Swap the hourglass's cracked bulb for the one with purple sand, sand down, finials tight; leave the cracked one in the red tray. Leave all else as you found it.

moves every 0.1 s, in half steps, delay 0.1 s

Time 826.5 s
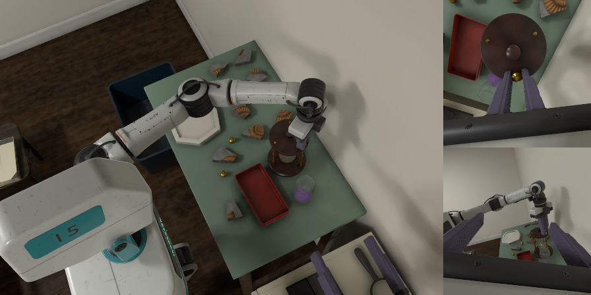C564 R544730304464507593587538531128e516775220 L537799397500600500557500582027e464746407

hold
L500500500500528500500
L500500500500574500500
L500498500500606500500
L500498500500616500500
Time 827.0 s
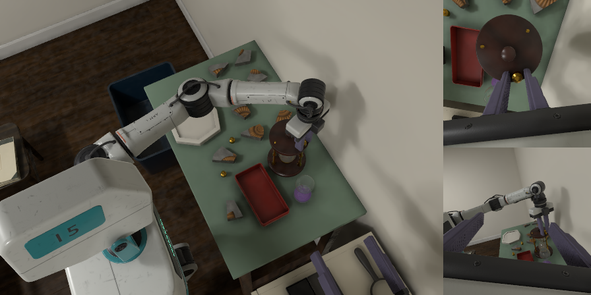C564 R544730304464507593587538531128e516775220 L537799397500600499576500564027e464746407

L500500500500616500500
L500500500501616498500
L500500500501616498500
L499500502500616500500
L500500500500618500500
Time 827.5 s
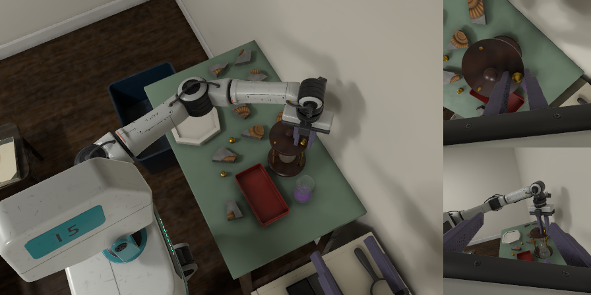C564 R544730304464507593587538531128e516775220 L537799397500600500592500460027e464745407

L500500500500618500500
L500500500500616500500
L500500500500616500500
L500500500500616500500
L500500500500616500500
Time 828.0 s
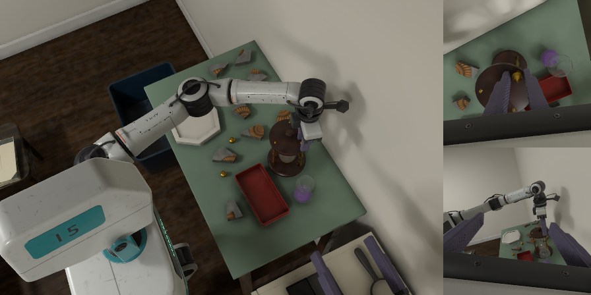C564 R544730304464507593587538531128e516775220 L537799397500600500493500400027e464744407

L502500501500616500500
L502500501500616500500
L500500500500616500500
L500500500500618500500
L500500500500618500500
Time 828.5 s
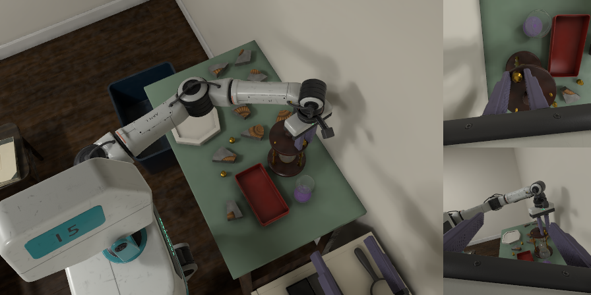C564 R544730304464507593587538531128e516775220 L537799397500600500407500462027e464744407

L500500500500616500500
L500500500500616500500
L500500500500616500500
L500500500500616500500
L500500500500616500500
